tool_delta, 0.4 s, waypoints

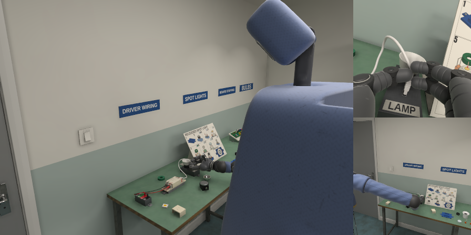R 93 704 1602, -72 17 67, 62 -25 74, 0, tips 0 -10 159, 15 6 161, -15 8 161. Base. Camera 1584, 0 22 98, 100 2 0

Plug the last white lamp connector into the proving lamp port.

R495499504500500501501t500511493i500490494m500491495 B500500500
